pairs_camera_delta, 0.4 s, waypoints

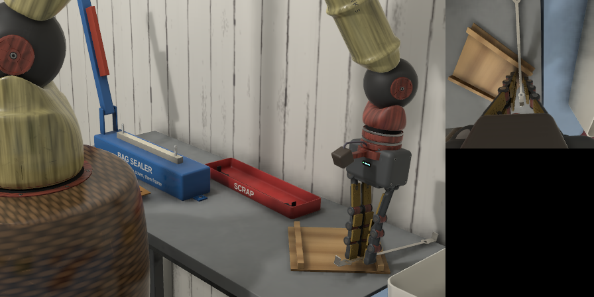R 233 165 1172, -9 96 27, 58 27 -77, 16. Camera 576, 0 -94 -33

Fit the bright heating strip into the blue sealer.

position x=+1 y=+0 z=+0 rotation rx=+0.0 ry=+0.0 rz=-0.1 grip=-16
